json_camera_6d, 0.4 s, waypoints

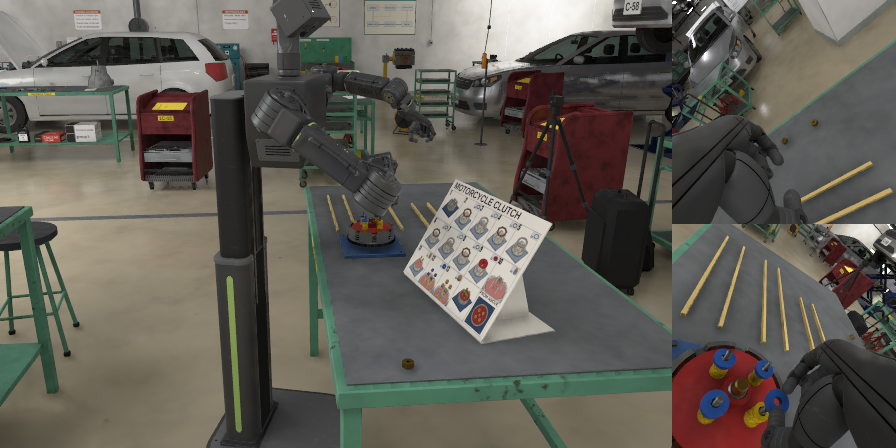R 141 -35 1837, -6 94 35, 37 -30 88, 9, tips 15 24 91, 15 53 91, 5 38 52, -9 36 47, -18 35 43. L 292 -276 2024, 0 95 31, -97 8 -24, 16, tips 14 -19 91, 14 -59 91, 5 -37 62, -8 -33 56, -18 -33 50. Base. Camera 1504, 0 -95 -31
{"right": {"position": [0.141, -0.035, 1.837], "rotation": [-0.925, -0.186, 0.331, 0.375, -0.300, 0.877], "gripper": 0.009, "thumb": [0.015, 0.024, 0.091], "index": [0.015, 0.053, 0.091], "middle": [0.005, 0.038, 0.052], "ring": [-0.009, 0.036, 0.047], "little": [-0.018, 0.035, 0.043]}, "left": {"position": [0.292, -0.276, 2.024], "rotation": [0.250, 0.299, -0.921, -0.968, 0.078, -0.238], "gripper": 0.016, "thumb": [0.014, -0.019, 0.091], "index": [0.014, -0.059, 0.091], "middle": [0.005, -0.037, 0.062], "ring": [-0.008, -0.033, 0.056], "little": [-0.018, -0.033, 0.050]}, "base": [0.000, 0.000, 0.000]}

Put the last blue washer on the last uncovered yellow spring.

{"right": {"position": [0.140, -0.024, 1.839], "rotation": [-0.922, -0.184, 0.342, 0.383, -0.288, 0.878], "gripper": 0.000, "thumb": [0.015, 0.030, 0.088], "index": [0.016, 0.046, 0.088], "middle": [0.005, 0.038, 0.052], "ring": [-0.009, 0.036, 0.047], "little": [-0.018, 0.035, 0.043]}, "left": {"position": [0.292, -0.276, 2.024], "rotation": [0.250, 0.300, -0.920, -0.968, 0.079, -0.238], "gripper": 0.016, "thumb": [0.014, -0.019, 0.091], "index": [0.014, -0.059, 0.091], "middle": [0.005, -0.037, 0.062], "ring": [-0.008, -0.033, 0.056], "little": [-0.018, -0.033, 0.049]}, "base": [0.000, 0.000, 0.000]}
